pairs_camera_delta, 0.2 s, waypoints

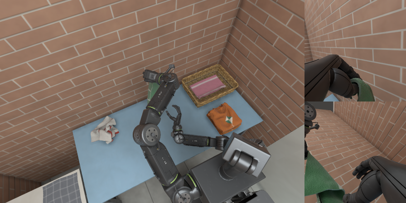R 122 52 1167, -66 -73 18, 69 -69 -23, 44, tips 12 11 105, 17 68 106, 3 68 105, -11 68 102, -24 70 92. L -25 -165 1005, -19 -21 96, 95 20 23, 0, tips 10 -29 105, 18 -39 104, 6 -42 107, -10 -38 102, -24 -40 92. Base. Camera 1328, -7 -52 -85

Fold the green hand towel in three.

R: position x=-1 y=-6 z=-4 rotation rx=+4.9 ry=+3.5 rz=+0.4 grip=+6 thumb thumb_x=+0 thumb_y=-3 thumb_z=+0 index index_x=+0 index_y=+3 index_z=+0 middle middle_x=+0 middle_y=+3 middle_z=+0 ring ring_x=+0 ring_y=+3 ring_z=+0 little little_x=+1 little_y=+3 little_z=+0 | L: position x=+7 y=-8 z=-5 rotation rx=+0.2 ry=-0.1 rz=+0.6 thumb thumb_x=+6 thumb_y=-28 thumb_z=-12 index index_x=-2 index_y=+13 index_z=-7 middle middle_x=-2 middle_y=+12 middle_z=-6 ring ring_x=+0 ring_y=+0 ring_z=+0 little little_x=+0 little_y=-1 little_z=+0 | base forward=+0 left=+0 turn_left=+0.0
